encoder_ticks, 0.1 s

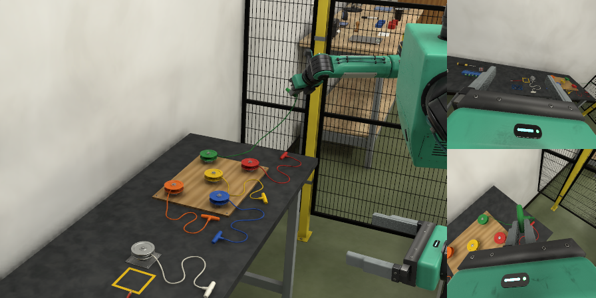R joints -32 65 23 125 20 -84 -101, 436 -613 321, 42 -60 -68, -81 -58 1, 13. L joints -39 32 80 113 -52 72 -51, 282 620 503, 91 -40 -7, -40 -91 7, 110. Torso joints 885. Base. Camera 406 1415 1020, 13 -90 -42, -99 -15 2
1686,2788,2311,3476,2277,1097,896,13,1600,2407,2955,3328,1455,2866,1464,110,885,0,0,2048

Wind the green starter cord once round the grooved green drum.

1749,2828,2276,3543,2309,962,968,0,1600,2407,2955,3328,1455,2865,1464,110,885,0,0,2048
